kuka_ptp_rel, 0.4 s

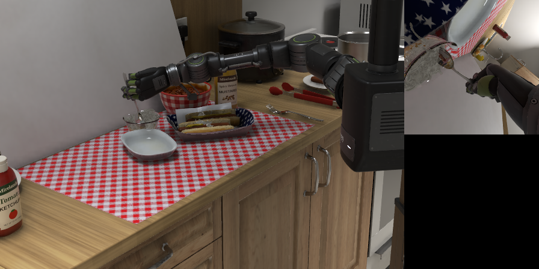R joints 128 84 42 80 161 9 22, 617 -474 133, 81 -56 -17, 54 83 -14, 0, tips 18 49 112, 27 57 111, 8 52 114, -12 48 55, -26 45 51. Torso joints 769. Camera 566 1370 712, -8 -93 -36, -100 10 -2

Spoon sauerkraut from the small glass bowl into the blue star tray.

PTP_REL {A1 -6.54, A2 -1.25, A3 6.85, A4 -4.04, A5 2.40, A6 3.63, A7 -2.71}
